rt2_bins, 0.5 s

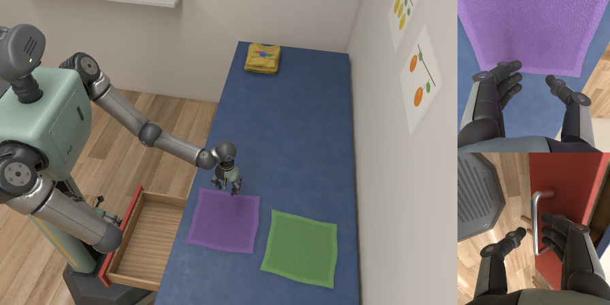R 138 -50 699, 61 -3 -79, 79 -2 61, 25, tips 0 -22 145, 23 21 147, 0 21 147, -23 21 147. L 614 118 866, 1 -1 -100, -100 5 -1, 40, tips 0 30 145, 23 -28 147, 0 -28 147, -23 -28 147. Base. Camera 722 -693 2071, -8 64 -77, 99 13 0

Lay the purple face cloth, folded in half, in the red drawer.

0 128 129 134 130 135 126 200 128 128 128 128 128 128 128 128 128 128 128 128 128 128 128 128 128 128 174 128 128 128 128 128 128 128 128 128 128 128 128 128 128 128
